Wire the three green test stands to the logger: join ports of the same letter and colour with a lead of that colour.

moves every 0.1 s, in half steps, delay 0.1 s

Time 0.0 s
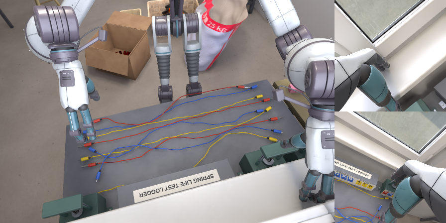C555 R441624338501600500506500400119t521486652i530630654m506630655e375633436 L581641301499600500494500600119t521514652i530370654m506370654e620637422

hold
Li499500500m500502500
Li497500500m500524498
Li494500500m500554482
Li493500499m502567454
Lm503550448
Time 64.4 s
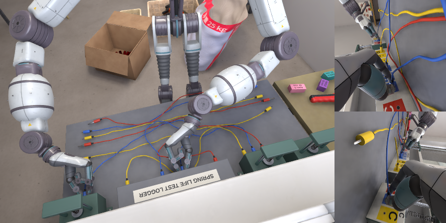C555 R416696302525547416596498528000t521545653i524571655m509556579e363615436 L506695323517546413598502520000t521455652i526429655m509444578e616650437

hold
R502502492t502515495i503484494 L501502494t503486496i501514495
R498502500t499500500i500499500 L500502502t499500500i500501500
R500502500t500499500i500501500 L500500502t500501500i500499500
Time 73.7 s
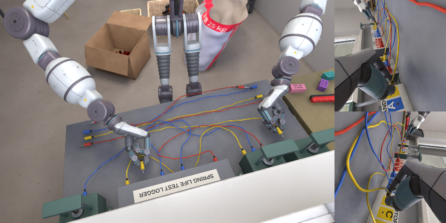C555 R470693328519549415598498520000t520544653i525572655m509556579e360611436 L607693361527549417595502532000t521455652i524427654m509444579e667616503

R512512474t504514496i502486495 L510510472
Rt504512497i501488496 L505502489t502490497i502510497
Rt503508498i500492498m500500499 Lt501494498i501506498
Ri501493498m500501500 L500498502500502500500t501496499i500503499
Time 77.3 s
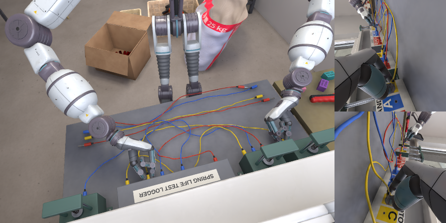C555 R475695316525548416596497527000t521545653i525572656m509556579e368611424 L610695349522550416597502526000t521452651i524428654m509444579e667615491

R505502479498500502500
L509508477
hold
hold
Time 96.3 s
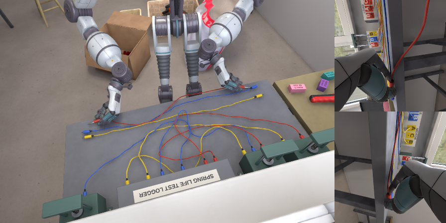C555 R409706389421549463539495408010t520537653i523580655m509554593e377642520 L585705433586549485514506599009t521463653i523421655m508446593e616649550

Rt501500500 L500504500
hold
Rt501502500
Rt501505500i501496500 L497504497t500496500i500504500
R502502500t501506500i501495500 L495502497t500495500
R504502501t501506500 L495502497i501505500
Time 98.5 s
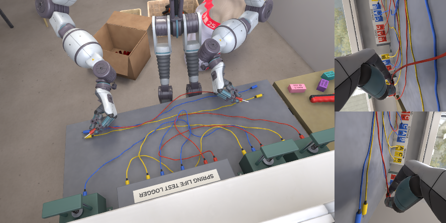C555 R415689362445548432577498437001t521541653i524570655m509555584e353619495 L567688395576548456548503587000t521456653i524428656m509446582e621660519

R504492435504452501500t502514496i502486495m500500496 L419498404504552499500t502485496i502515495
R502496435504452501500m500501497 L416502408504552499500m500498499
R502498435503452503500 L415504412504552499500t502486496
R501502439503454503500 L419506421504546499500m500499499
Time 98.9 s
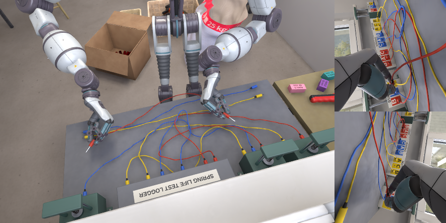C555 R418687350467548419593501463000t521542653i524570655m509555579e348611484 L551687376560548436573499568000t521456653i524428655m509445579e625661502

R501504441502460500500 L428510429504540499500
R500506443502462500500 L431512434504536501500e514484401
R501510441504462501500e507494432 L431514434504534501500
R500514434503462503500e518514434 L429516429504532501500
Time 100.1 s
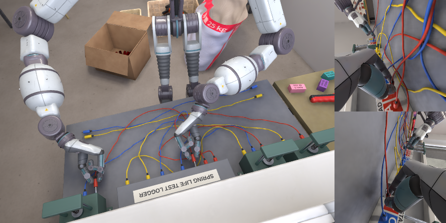C555 R424696314518550415597505523001t521542653i524570655m509556579e358617449 L516695336523550417597495524000t521456653i524428656m509444578e620656454

Lt502494498i501507498
Ri501494498m500500501 Lm500500501
hold
hold
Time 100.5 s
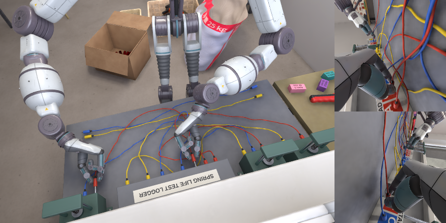C555 R424696314518550415597505523002t522541653i524570655m509556579e358617449 L516696336523550417597495523001t521457653i524428656m509444579e620656454

L500500500
hold
hold
R498500498496494499500 L500498498
R499500496492490498500 L503498497500498500500
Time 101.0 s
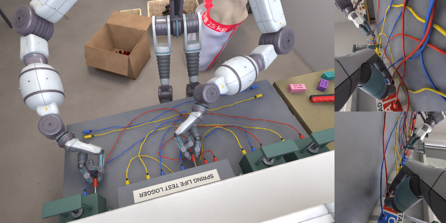C555 R424696314519549415597505525002t522541653i524570655m509556580e358618449 L517695336523550417597495523001t521457653i524428656m509444579e620656454

R502500492494492499500 L504498493
R505500489 L502500490
R503498486 L503498488
R503500488 L502500492
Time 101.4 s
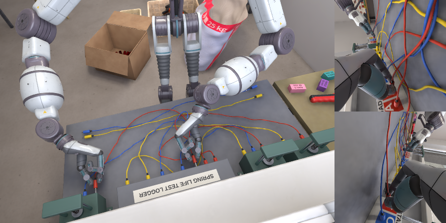C555 R425696312522547415596505528002t522541653i524570655m509556580e360620449 L517695334523550417597495524001t521457653i524428656m509444579e620656453

R502500490 L501500494
R501500494 L501500494
R501500496
hold
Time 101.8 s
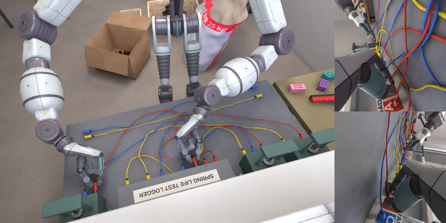C555 R425696311522547415596505528002t522541653i524570655m509556580e361620447 L518695333523550417597495524001t521457653i524428656m509444579e620656452

hold
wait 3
R500500498t501510497i501491497 L500500498t502489497i501511497m500501501
R501502494t501514496i502487496 L501500494t502485495i502514495
R502502492 L502500492m500500499
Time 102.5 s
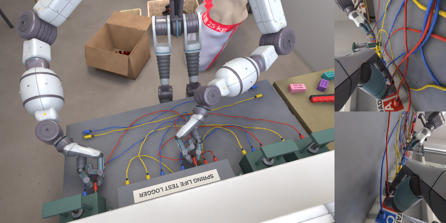C555 R425696310522547415596505528001t522541652i524570655m509556580e361621446 L518695332523550417597495524000t521457653i524428656m509445580e620656452

R502500490t502514496m500500499 L502500490t502485495i502515495
R502498490 L502500490
R502498490t502515496i502485495 L502500490t503484495i503516494
R502502490t502518494i503482493 L502500490t503481494i504520493
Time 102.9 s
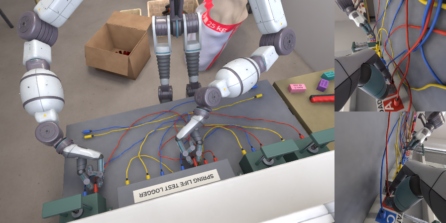C555 R425696309522547415596505528000t521542652i524570655m509556579e362621445 L518695331523550417597495524000t522456653i524428655m509444579e619655451

R502502492t503521493i504479492 L504500491t503478493i504522492
R502502492t503523491i504476490 L502502492t503475491i504525490
Rt504526490i505474489 L502502492t503473489i504528488
R502500492t504529489i506471487 L501500494t504471488i505531486
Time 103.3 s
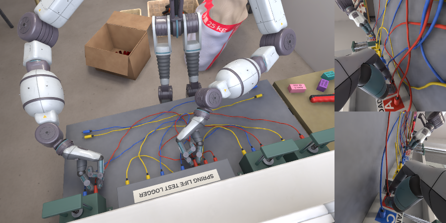C555 R426696307522547415596505528000t521543652i524570655m509556579e362621444 L518695329523550417597495524000t522455653i526428656m509444579e619655450

R502500490 L502500492
R503502488 L503500488i506531486
R503502486 L505502487
R503502484 L506502483
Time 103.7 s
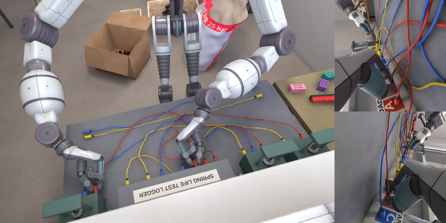C555 R426696307522547415596505528000t521543652i524570655m509556579e363622443 L518695329523551417597495524000t522455653i524428655m509444579e619655449

R504502482 L506502481
R504502482 L507504479
R504502482 L507504477
R504504482 L505504479
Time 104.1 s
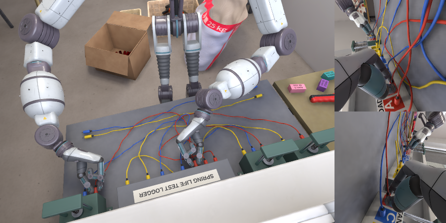C555 R426696305522547415596505528000t521543652i524570655m509556579e364622442 L518695328523551417597495524000t522455653i524428655m509444579e619655448

R504504482 L504504480
R504504482 L506504481
R505504479 L504504480
R505504479 L505504479
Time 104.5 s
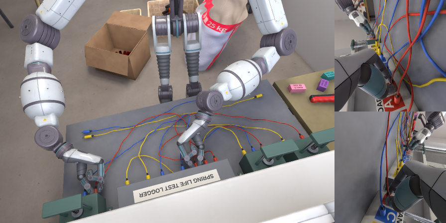C555 R427696304522547415596505528000t522543652i524570655m509556579e365623441 L519695326523551417597495524000t522455653i524428655m509444579e619654447

R505504479t503527489i506470486
hold
L506504481500500500500
hold
hold
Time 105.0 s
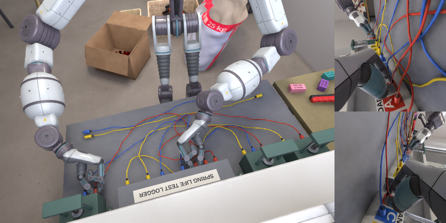C555 R427696304522547415596505528000t522543652i524570655m509556579e365622441 L519695326523551417597495524000t522455653i524429655m509444579e619654447

R503502488t502514496i503484495 L502504490t501485495i502516494
R500502498t500501500i500499500 L498500498t499500500i500501500
R500502498t500499500i500501500 L498500500t500501500i500499500
R500500500 L502498500
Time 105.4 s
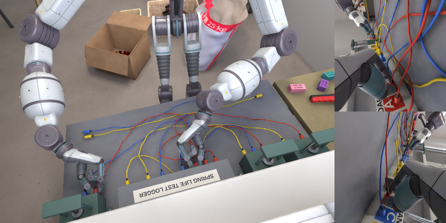C555 R427696304522547415596505528002t522541653i524571656m509556579e364622442 L519695326523551417597495524001t522458653i524427655m509444579e619654447

R500490510t500500499i500500499 L506490511t501500500i500499500
R494478525500502500500t500500499i500501500 L512480527t501501500
R491472543498512500500t500496500i499505500m500500501 L527474547500494500500t501504500i500497499m500500501
R490472555498524498500t500495501i499508500m500501504 L542474562500488500500t500506500i500495499m500500502
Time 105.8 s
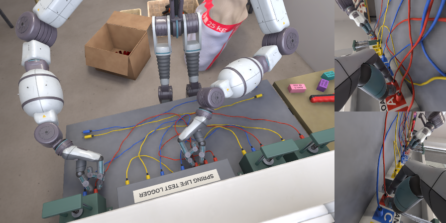C555 R425693309519547414597505524004t522540652i524572655m509556579e359618447 L522691331524551417597495525004t522459653i524424656m509444579e623654452

R493478562498534498500m500499505 L554480579498476500500t499505500i499496499m500501509
R491480559498540498500t500499501m500499509 L566480584496464499500i499497500m500501506
R492488558497544495500m500499506 L569488587496456501500m500501509
R492490554497546497500m500502505 L570488581496452501500i500501500m500500507e474536609
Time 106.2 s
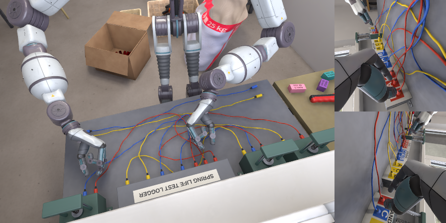C555 R422689320498547412600503500010t521536653i523579655m509554586e352612457 L534688347539550423590496543010t522463653i523420655m509445586e625657466

R493494552497546497500m500500503 L567494576496448499500e462534598
R494492546497546497500m500500503 L565494569494448499500e452534588
R494500548498548498500 L563498569496448499500m500500501e448534581
R494498546498548498500m500500502 L561498567496448499500e445530572
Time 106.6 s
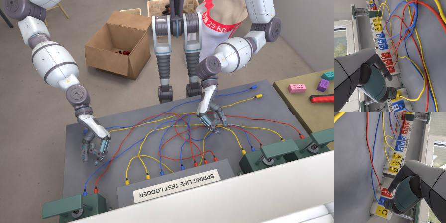C555 R419687331469546417594501466010t521536653i523579655m509555591e349608465 L549687364563550440570498572010t522463653i523421655m509446592e619664487

R495498544497548497500 L560498562494448499500e443524563
R495500542497548497500m500499502 L561500560496448499500e442522557
R493502543498548498500 L562502561496448499500e444520551
R493502543498548498500 L564502561496448499500e447516546
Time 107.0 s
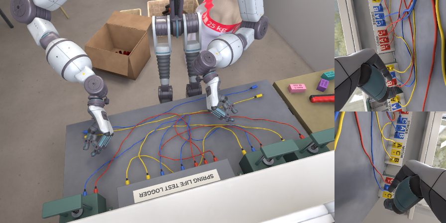C555 R417687342444547432576498435010t521536653i523579655m509554593e350613468 L564686378580549465539501592010t522463653i523421655m509446592e609668502

R493502543498548498500 L568504564496448499500e454512543
R490504545498548500500 L572504565496448499500e458508540
R490508547498548500500 L575508570498448500500e466504542
R490508547496548499500 L579510570498452500500
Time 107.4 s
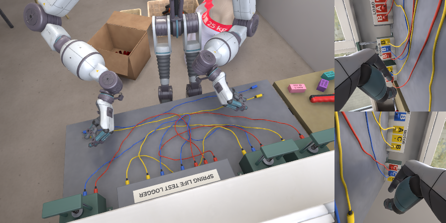C555 R413688354423548458546495411010t521536653i523579655m509554593e358627472 L581687395587549499498504600010t522463653i523421655m509446592e600671514

R488512545498542500500 L575514568498458500500
R489514543498536500500 L567516560498466500500
R491518533498528500500 L551518546498476498500
R494524525500522500500 L536520532500484498500
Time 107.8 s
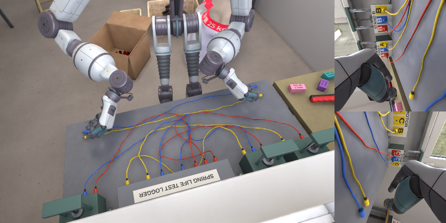C555 R410690365416550479521494402010t521536653i523579655m509554593e365637476 L595691409584550520474506596010t522463653i523421655m509446592e598669523

R495518511 L519516518
hold
R500502498500502500500
R500500500
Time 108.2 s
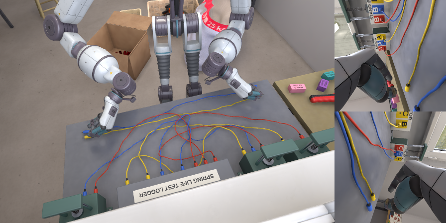C555 R409693366415549484515494401010t521536653i523579655m509554593e368640476 L598692411584549523471505595010t522463653i523421655m509446592e598668525

hold
hold
hold
R494514511508496502500 L502504502e506498499
R485526523518492502500 L505508505498498500500e508498502
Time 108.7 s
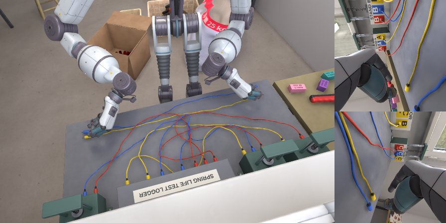C555 R409694367414549484516496401010t521536653i523579655m509554593e367639476 L598693412584549523471505595010t522463653i523421655m509446592e598668524

R478530524522494503500 L507510506
R476528515522498503500 L505510505
R482526508514500503500 L505510505
R489522504 L507510506
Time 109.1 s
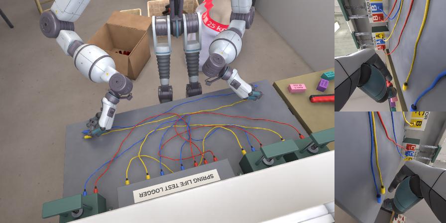C555 R404700371414549489519510402010t521536653i523579655m509554593e364636477 L599695413584549523470506595010t522463653i523421655m509446592e599668526

R496516501 L507510506
R501506496 L507512508500498502500
R503506488 L511520506
R505508479 L517528506500500500500
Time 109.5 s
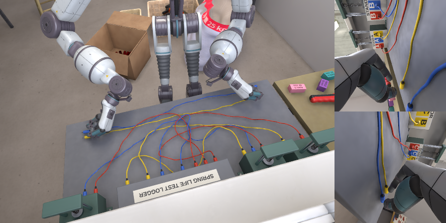C555 R404702370414549489519510402010t521536653i523579655m509554593e365637477 L601698414583550524469506595010t522463653i523421655m509446592e600667527

R504512472i500501500 L516530503
R504514472 L510526502
R503514478490500498500 L504520501
R503512486480500496500 L500516500
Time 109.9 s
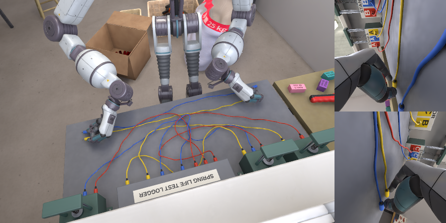C555 R405704365414549489519510402010t520537653i523580655m509554593e368639475 L603703415583550524469506595010t522463653i523421655m509446592e601666529

R503512495477498495500 L498512500
R500512498480498496500t503499500 L500508500
R500508500488500497500
R500504500t501500500
